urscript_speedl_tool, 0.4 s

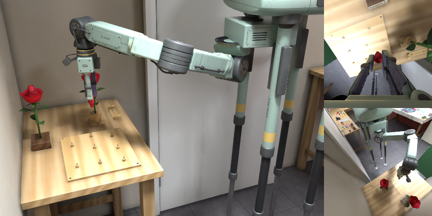R -274 439 1118, 0 100 0, -5 0 100, 20. Base. Camera 635, -1 41 91, 100 1 0

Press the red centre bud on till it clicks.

speedl(in_tool([0.015, 0.146, -0.161, 0.00, 0.00, 0.00]), a=5)
rq_move(255)
set_base([0.000, 0.000, 0.000])
